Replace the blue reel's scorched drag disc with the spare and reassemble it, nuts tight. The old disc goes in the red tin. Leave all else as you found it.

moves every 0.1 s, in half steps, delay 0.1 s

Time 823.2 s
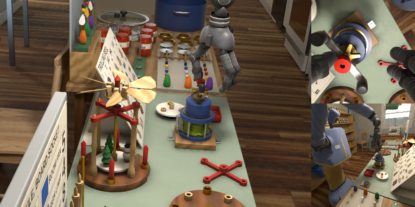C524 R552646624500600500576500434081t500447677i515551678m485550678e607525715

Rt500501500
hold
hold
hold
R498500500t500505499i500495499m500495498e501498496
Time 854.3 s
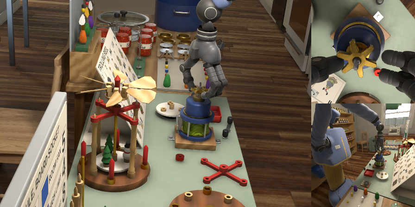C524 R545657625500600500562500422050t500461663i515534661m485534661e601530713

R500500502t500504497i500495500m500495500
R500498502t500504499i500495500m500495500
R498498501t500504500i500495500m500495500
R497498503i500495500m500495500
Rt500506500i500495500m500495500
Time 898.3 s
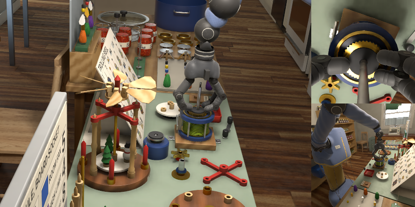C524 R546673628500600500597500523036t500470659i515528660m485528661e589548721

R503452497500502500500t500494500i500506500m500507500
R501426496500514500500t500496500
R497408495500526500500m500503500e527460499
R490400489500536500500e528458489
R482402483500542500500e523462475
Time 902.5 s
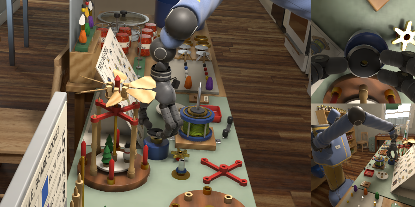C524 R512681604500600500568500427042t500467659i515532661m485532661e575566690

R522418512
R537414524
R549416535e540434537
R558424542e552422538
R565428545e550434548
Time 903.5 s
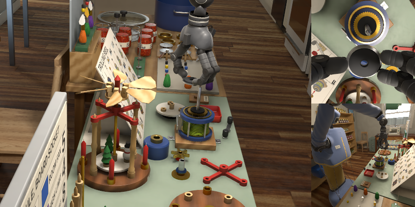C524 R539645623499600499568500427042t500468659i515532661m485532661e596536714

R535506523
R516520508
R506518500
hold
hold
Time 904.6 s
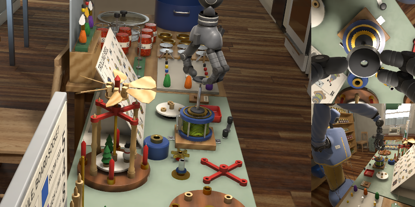C524 R545647628500600500568500427042t500468659i515532661m485532661e598537722

R501510496
R502514499
R502516499
R500514498
R500516498
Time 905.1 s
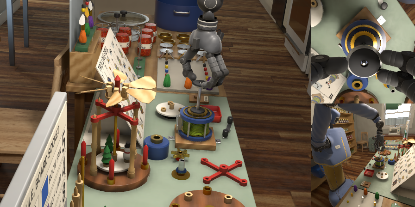C524 R545651628500600500568500427042t500468659i515532661m485532661e597539722

R502516499
R502516499
R501528496
R501544496
R500558498
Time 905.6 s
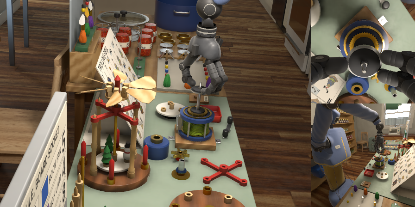C524 R545657628500600500568500427042t500468659i515532660m485532661e594542723

R500562498
R500550498
R500532498
R500516498
R502506499
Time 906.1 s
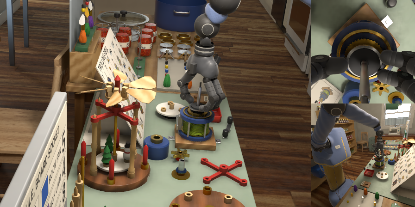C524 R545671628500600500568500427042t500468659i515532660m485532661e588551723

R502502499
hold
hold
R500498498
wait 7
Rt500509497i500493498m500493498
R500500498t500503499i500498499m500498499
Rt500499500i500501500m500501500
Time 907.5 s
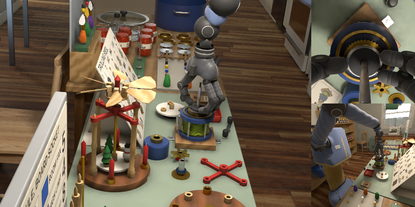C524 R545672628500600500568500427042t500468659i515533660m485532660e588551723

R502496499t500497500i500502500m500502500
R503476497t500496500i500503501m500503501
R501456494502498500500i500502500m500502500
R499454481502488500500
R493466463500476500500
R487484445500454500500e495484445
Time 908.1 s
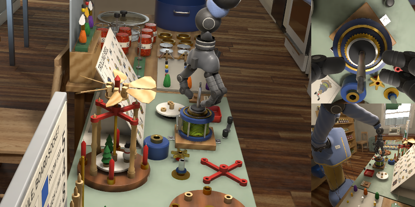C524 R545664626500600500573500431048t500464659i515535661m485535661e590547721

R486500434500434498500e492484428
R483508428502424500500
R483512430500424502500
R486516432500424500500
R486520434500424500500e495496424
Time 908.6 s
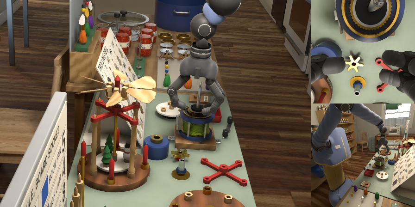C524 R540666608500600500599500489048t500464659i515535661m485535661e588543703

R484522432500422502500e498496421
R485524430500428502500e497502423
R482528423500452502500e489518421
R480536418500478502500e482534419
R481546415498492501500e477546420
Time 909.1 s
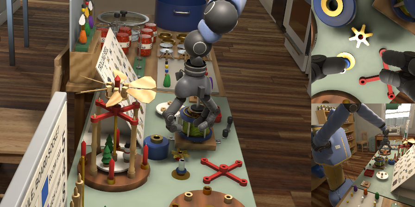C524 R535673589500600501589499546048t500464659i515535661m485535661e587544680

R482554417
R488550443
R495542470500502502500
R499522489
hold
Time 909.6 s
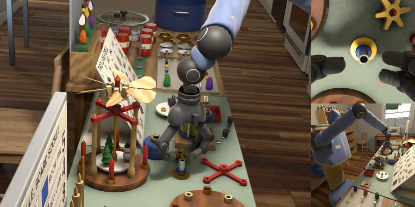C524 R531686573500600501588499547048t500464659i515535661m485535661e582555663

R502498500
hold
hold
hold
R501496502
hold
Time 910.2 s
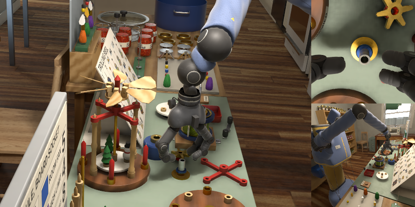C524 R531686573500600500588500547048t500464659i515535661m485535661e582556663

hold
hold
R502518500
R502538500
R502550500
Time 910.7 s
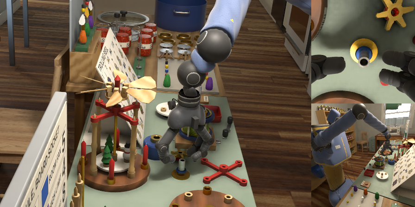C524 R531689574500600500588500547049t500464659i515535661m485535661e581556663

R502548500
R502540500
R502526500
R502512500
R502502500
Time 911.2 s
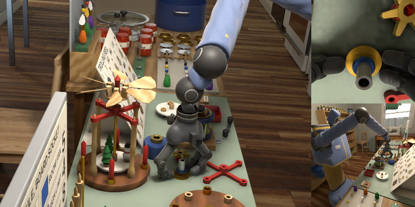C524 R531700574500600500588500547048t500464659i515535660m485535660e578564662

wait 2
Rt500505500i500495500m500495500
hold
Ri500495500m500495500
Rt500497500i500499500m500499500
Rt500505498i500497499m500497499
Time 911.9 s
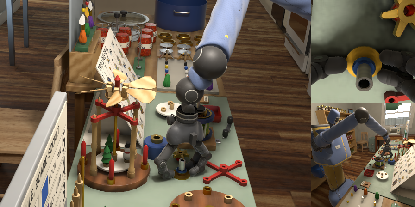C524 R531700574500600500588500547043t500466659i515531660m485532660e577564662

hold
R502492499
R502480499m500497499
R502460500t500506498i500496498m500496498
R501440502m500495498e516466502
R505422514e521452514
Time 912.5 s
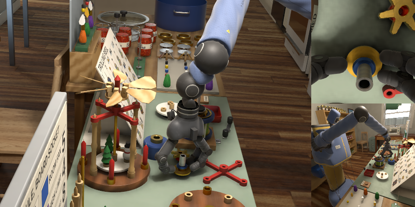C524 R531695574500600500588500547043t500467659i515532661m485532661e579562663

R512414532t500507497i500494498m500494498e525446533
R516414550e524446550
R516418558t500508497e526448558
R517420564
R520424567t500509496i500493497m500493497
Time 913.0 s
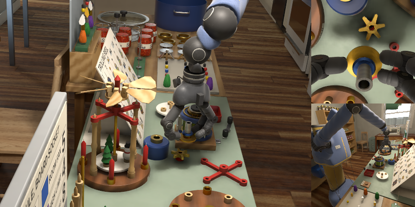C524 R534673585499600500588501547043t500467659i515532660m485532661e586546674

R521426571
R521430571t500510496i500492497m500492497
R520432573
R522436576t500511496i500491497m500491497e540458562
R521438580e544460563
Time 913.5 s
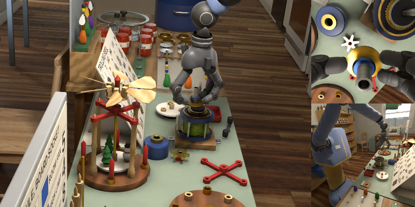C524 R540654605499600499588501547042t500467659i515531660m485532660e596533694

R522442582t500512494i500490496m500490496e543466567
R522458576e536476563
R520476567
R515498547
R509520523
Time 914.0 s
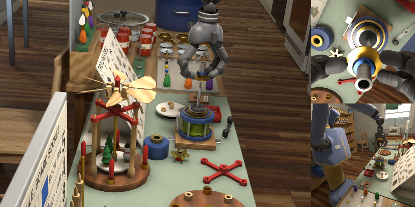C524 R545643626499600499588501547042t500467659i515531660m485532660e607524713

R502524507
R502512500502500499500
hold
R503494497
hold
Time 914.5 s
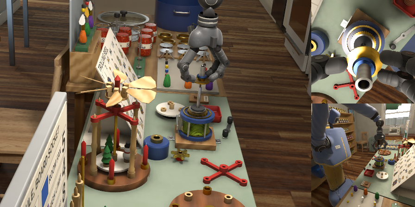C524 R546647628500600500588500547042t500467659i515531660m485532660e606526716

R500498498
R500502498
R500504498
R500510498
R502514499
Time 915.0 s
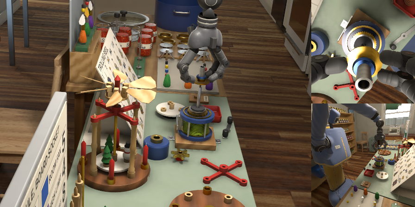C524 R545648628500600500588500547042t500467659i515531660m485532660e606526715

R502516499
R503516497
R501516496
R500514498
R502514499
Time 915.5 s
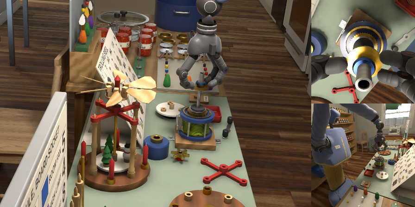C524 R545653628500600500588500547042t500467659i515531660m485532660e603529716

R502514499
R500514498
R501516496
R503516497
R502524499
